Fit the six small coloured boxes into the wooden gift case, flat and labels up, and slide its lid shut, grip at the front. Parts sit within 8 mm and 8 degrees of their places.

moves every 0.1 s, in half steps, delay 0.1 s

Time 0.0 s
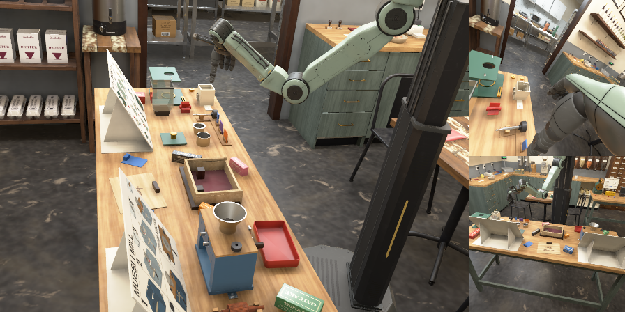C530 R500662695492599514530489595115t519487648i527625649m505626650r484626645e573650639

hold
Rm500498500
Ri497500500m500477498r500488501
Ri495500500m501448482r500451492
Ri493500499m502435455r502429465
Rm502452449r503439437
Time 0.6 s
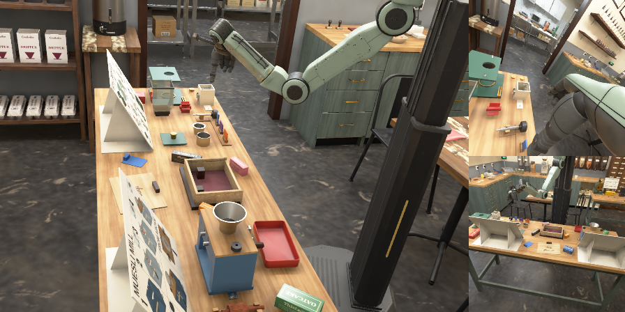C530 R500662695492599514530489595100t519487648i524625649m506587641r483594644e573650639

Rm502478463r503470444
Rm501495485r501494468
Rm501498492
Ri499500500m500500494
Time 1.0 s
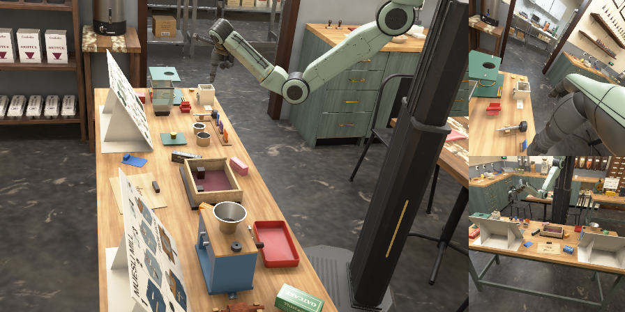C530 R500662695492599514530489595081t520487647i520621650m508553595r486548581e573650639

R505504488502496504500t500503501i500497500
R512510470503490510500t500507501i500496500
R520520445503484514500t500510501i500496500
R529526425504480521500t500503501i500499500
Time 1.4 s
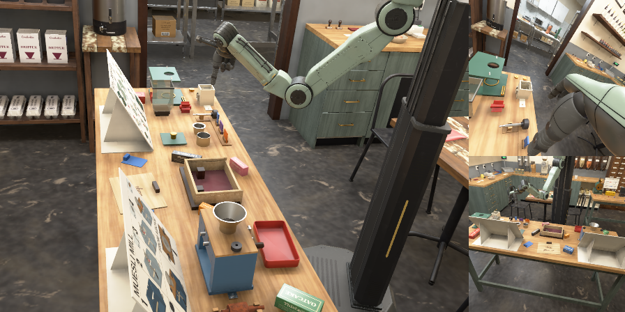C530 R501664691487598515526489596074t520492649i520617650m508553590r486548580e577653637

R535528413503476523500t500509502i500491502m500500498r500500498
R537528410499474521500t500501500i500498500m500499500r500500499
R536528411498474519500
R534528411497472517500t500498499m500500501r500500501
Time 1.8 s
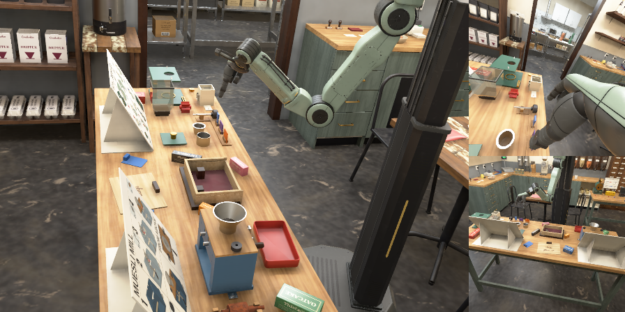C530 R507669674471595513512490599064t520499650i520611651m508553589r486549579e596666628

R534528411496472513500t500502500i500497500
R536528411495472512500t500513501i501486501m500500497r500500497
R533528410494470510500t500501500i500501500m501500500r501500500
R531526411494470505500m500500501r500500501
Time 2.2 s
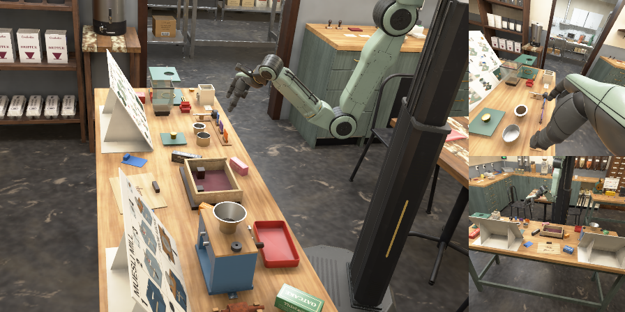C530 R515675651457590502489493599056t520504650i520605651m508552588r486549578e617673623

R531526411494472501500r500500502
R531528411493472499500t500497499
R529530411495470498500
R529530410497470495500
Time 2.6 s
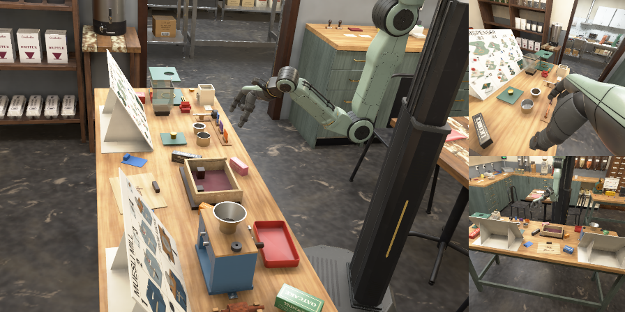C530 R522681631457590489468496595065t520499649i520614650m508552590r487548580e633675623

R527534415498472492500
R522538424499472489500
R517538440501476488500
R512534456502482490500
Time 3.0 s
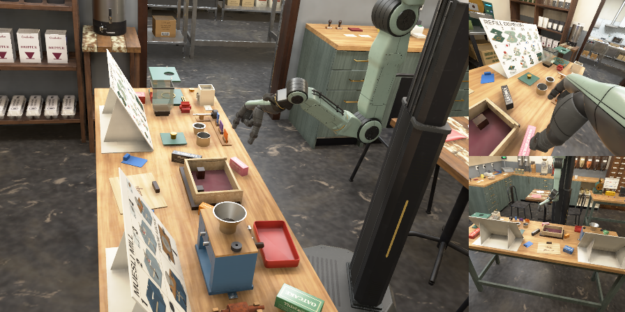C530 R528688613466592482449498586066t520498649i520614650m508552590r487548580e640675624

R506530472501488493500
R504528485500492496500
R503526492498494496500
R502526495499496498500
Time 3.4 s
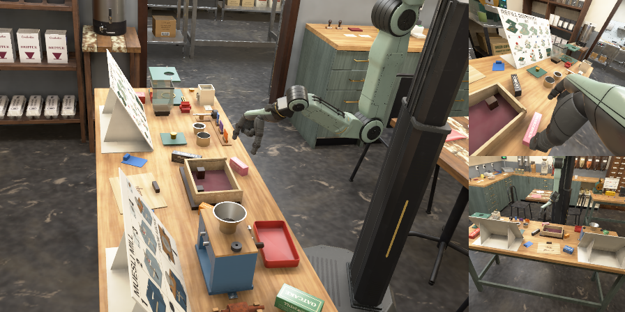C530 R530694608471594480442499582066t520498649i520614650m508552590r487548580e642675625

R503520496
hold
R500500500
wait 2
R496510497
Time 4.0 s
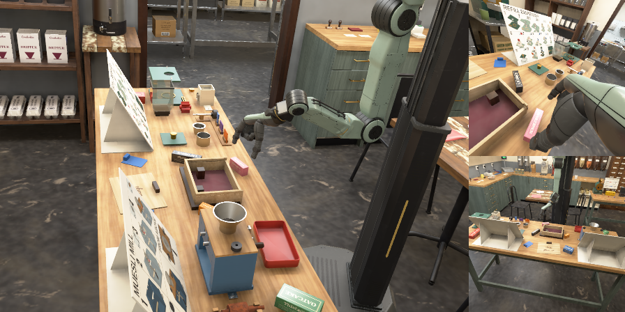C530 R531698607472594480441500581066t520498649i520614650m508552590r487548580e643675625

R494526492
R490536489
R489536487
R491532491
